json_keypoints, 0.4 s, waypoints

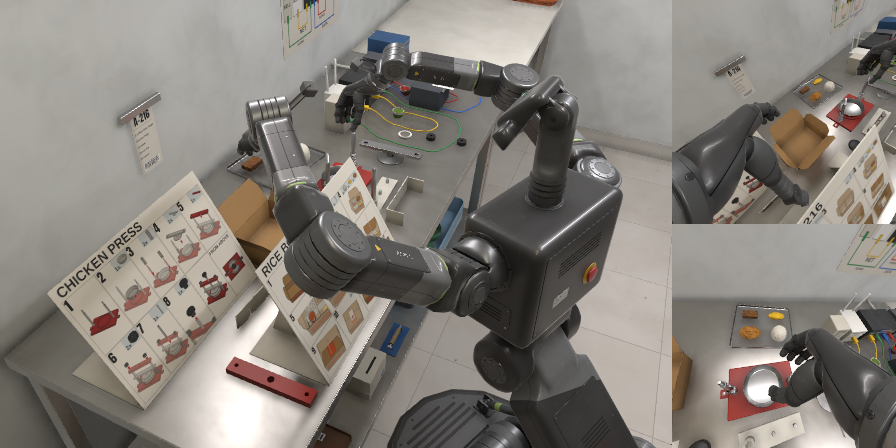R 657 -70 208, -5 38 -92, 98 -15 -11, 51, tips 15 14 124, 21 80 126, 4 81 126, -12 81 121, -28 82 109. L 462 291 345, -1 -37 -93, -100 0 1, 96, tips 15 24 117, 21 -117 117, 4 -118 118, -12 -118 115, -28 -115 95. Base. Camera -385 873 1031, 58 -50 -64, -66 -75 0
{"right": {"points": [662.7, -116.4, 318.9, 621.8, -65.1, 212.3, 691.5, -75.4, 204.2], "thumb": [15.1, 14.2, 124.4], "index": [21.2, 79.6, 125.6], "middle": [4.4, 80.5, 125.5], "ring": [-12.5, 80.6, 121.4], "little": [-27.6, 82.5, 109.1]}, "left": {"points": [462.9, 336.0, 456.4, 404.2, 291.5, 345.3, 520.2, 291.2, 344.7], "thumb": [15.5, 23.5, 116.9], "index": [20.8, -116.6, 117.4], "middle": [4.0, -117.7, 118.3], "ring": [-12.2, -117.9, 114.8], "little": [-28.3, -114.7, 94.5]}, "base": [0.0, 0.0, 0.000]}

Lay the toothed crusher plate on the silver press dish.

{"right": {"points": [660.8, -173.2, 310.2, 631.8, -126.5, 197.8, 692.2, -162.5, 189.5], "thumb": [15.1, 13.8, 124.4], "middle": [4.4, 79.9, 125.5], "ring": [-12.5, 81.0, 121.4], "little": [-27.5, 82.0, 109.1]}, "left": {"points": [462.7, 336.2, 456.3, 404.1, 291.5, 345.2, 520.1, 291.2, 344.7], "index": [21.0, -116.6, 117.9], "middle": [4.1, -117.5, 117.9], "little": [-27.9, -114.9, 94.0]}, "base": [-0.1, 0.2, 0.000]}
